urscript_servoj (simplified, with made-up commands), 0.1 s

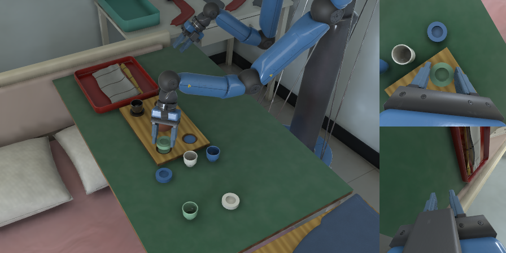R joints 4 -6 134 3 -86 -93, 502 -235 87, 67 0 -75, 75 0 67, 33. L joints 5 41 69 -18 -97 -128, 693 338 65, 18 33 -93, 88 -48 0, 57. Torso joints 547. Base. Camera 884 1376 1097, -20 -71 -67, -97 25 2
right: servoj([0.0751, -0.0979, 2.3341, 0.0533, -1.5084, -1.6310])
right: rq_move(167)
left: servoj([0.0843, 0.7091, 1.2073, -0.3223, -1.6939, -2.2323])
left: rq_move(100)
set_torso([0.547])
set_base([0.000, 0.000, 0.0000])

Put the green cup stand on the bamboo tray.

left: servoj([0.0775, 0.7048, 1.1947, -0.3222, -1.6787, -2.2200])
left: rq_move(116)
set_base([0.000, 0.000, -0.0004])
